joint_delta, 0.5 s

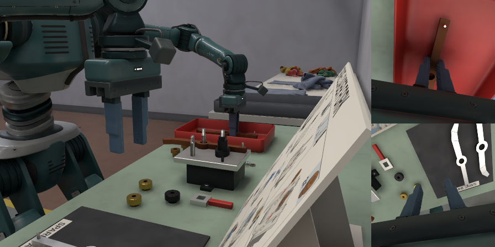R joints 95 56 -92 104 -86 92 -123, 454 -267 152, -1 0 -100, -16 -99 0, 41. L joints 81 60 -99 99 -97 75 -140, 453 316 17, 0 0 -100, -1 -100 0, 13. Torso joints 425. Base. Camera 727 -672 294, -40 89 -24, 91 40 -2

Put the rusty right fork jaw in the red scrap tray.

L497500500499499495493514 B500500500
